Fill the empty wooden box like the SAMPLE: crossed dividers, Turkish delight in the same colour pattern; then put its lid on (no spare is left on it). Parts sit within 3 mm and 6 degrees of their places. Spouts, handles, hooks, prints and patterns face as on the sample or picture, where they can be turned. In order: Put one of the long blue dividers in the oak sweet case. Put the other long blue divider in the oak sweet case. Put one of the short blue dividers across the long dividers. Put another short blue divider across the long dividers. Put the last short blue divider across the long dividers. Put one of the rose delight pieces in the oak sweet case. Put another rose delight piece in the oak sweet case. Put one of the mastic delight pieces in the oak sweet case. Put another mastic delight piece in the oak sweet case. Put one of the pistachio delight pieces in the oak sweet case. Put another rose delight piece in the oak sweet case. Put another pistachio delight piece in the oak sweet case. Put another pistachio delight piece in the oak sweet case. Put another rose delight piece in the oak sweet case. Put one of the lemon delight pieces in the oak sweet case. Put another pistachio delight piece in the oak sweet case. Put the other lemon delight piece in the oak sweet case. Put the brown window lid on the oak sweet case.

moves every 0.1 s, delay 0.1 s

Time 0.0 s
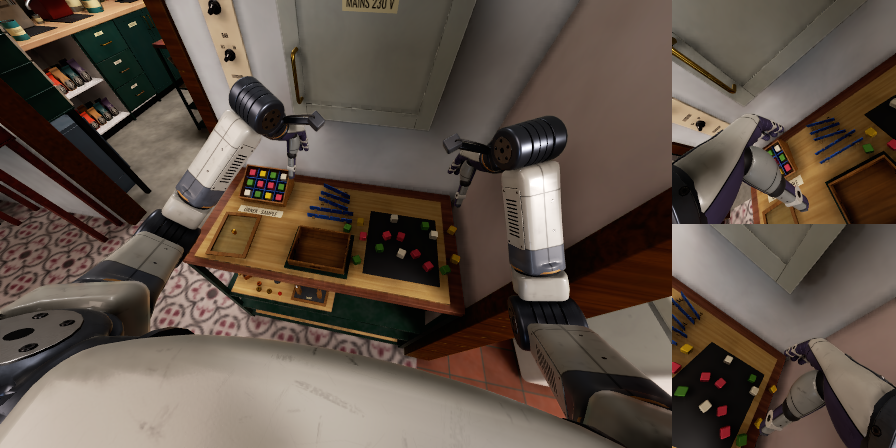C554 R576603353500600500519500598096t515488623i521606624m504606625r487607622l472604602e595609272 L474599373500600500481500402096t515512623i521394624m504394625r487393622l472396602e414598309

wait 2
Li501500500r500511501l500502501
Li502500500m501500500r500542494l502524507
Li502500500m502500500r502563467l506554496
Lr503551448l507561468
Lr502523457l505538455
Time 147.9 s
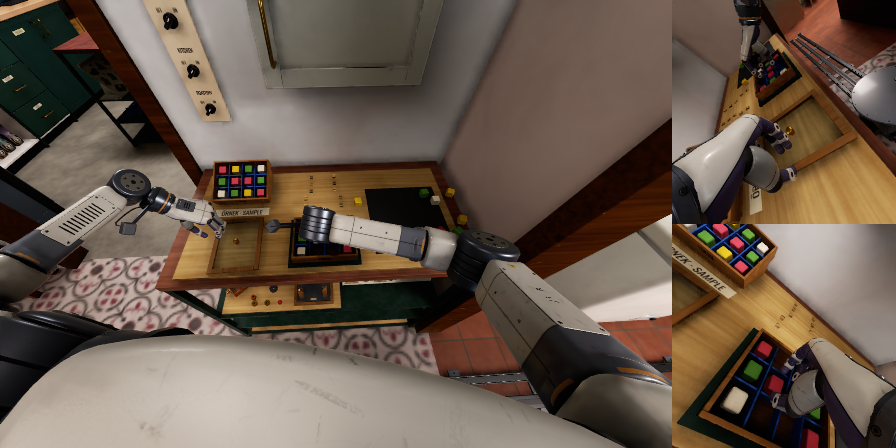C554 R485644343500600500495500600018t515524625i515570626m506544574r490540566l479539560e568595296 L405643341500600500401500487025t514473624i524433625m507433626r490460566l479461560e369581263

R520488498511500501500e525497497
R526496497511500501500e529499494
R523504498508500500500
R515510499504500500500
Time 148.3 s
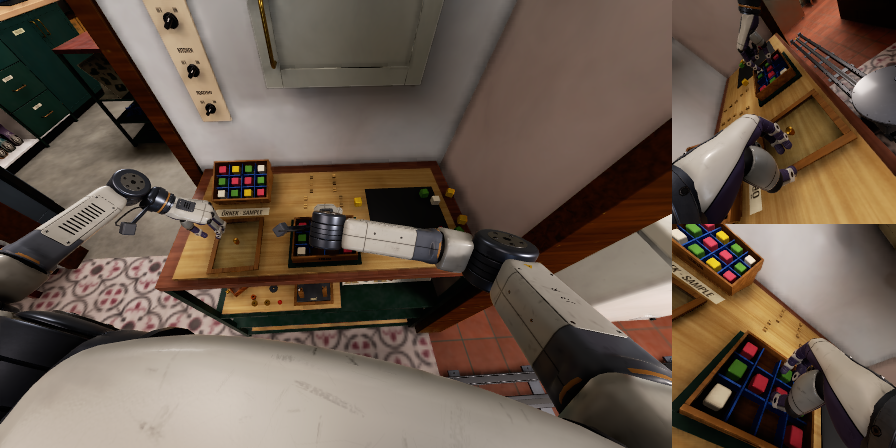C554 R493641343499599513495487599018t515524625i515570626m506544574r490540566l479539560e578594294 L405643341500600500401500487025t514473624i524433625m507433626r490460566l479461560e369581263

R506510500
R502506500
hold
hold
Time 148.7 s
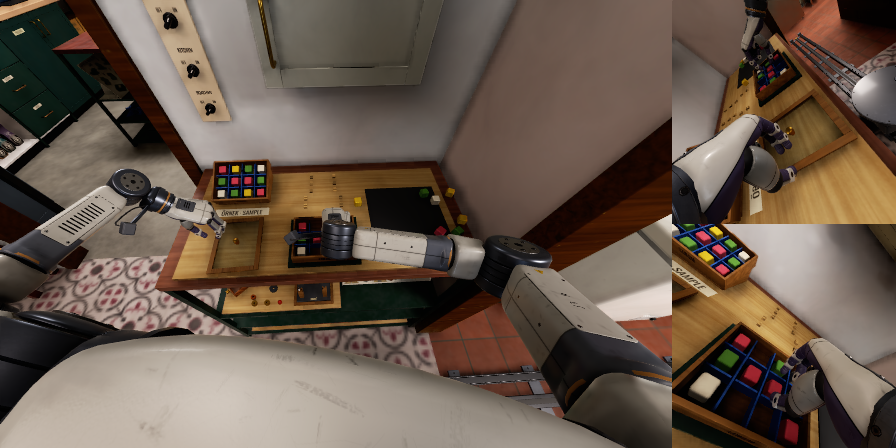C554 R495643343499599515495485599018t515524625i515570626m506544574r490540566l479539560e579595293 L405643341500600500401500487025t514473624i524433625m507433626r490460566l479461560e369581263

hold
hold
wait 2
R500502500
R500504501501500500500
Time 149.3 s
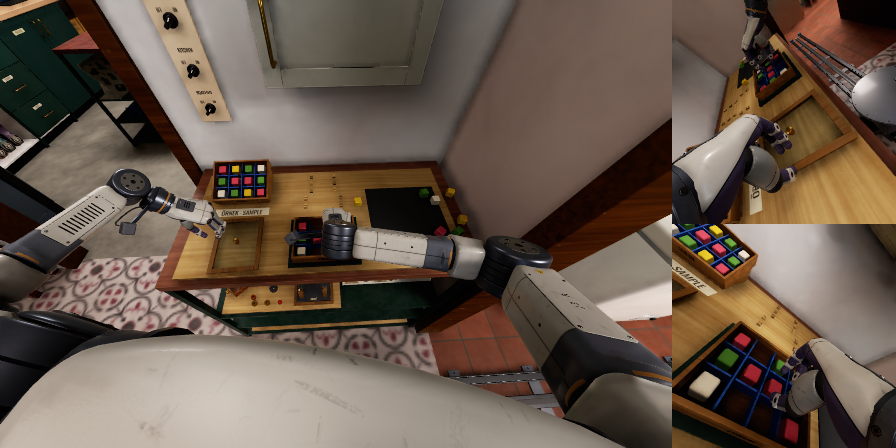C554 R496644343499599515495485599018t515524625i515570626m506544574r490540566l479539560e579595293 L405643341500600500401500487025t514473624i524433625m507433626r490460566l479461560e369581263

R500504503504500500500
R500502505507500500500
R500500504506500500500
R500500504
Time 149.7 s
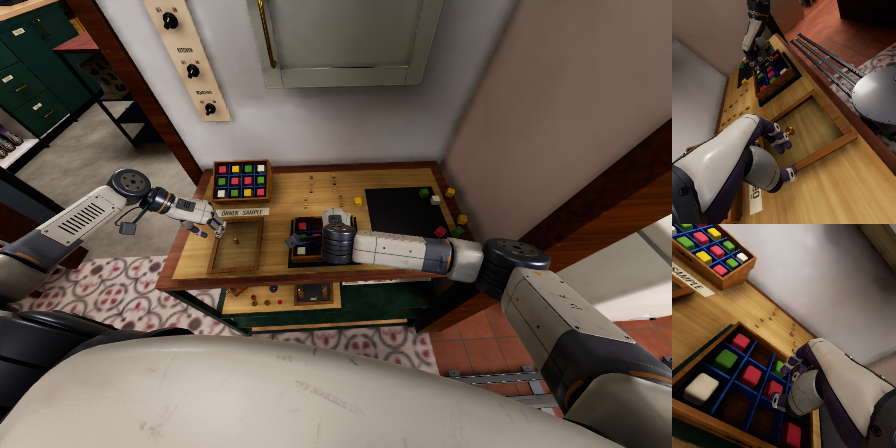C554 R495645345499598522495478597018t515524625i515570626m506544574r490540566l479539560e579597292 L405643341500600500401500487025t514473624i524433625m507433626r490460566l479461560e369581263

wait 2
R500500501
hold
R500498498
R500496494t501501500
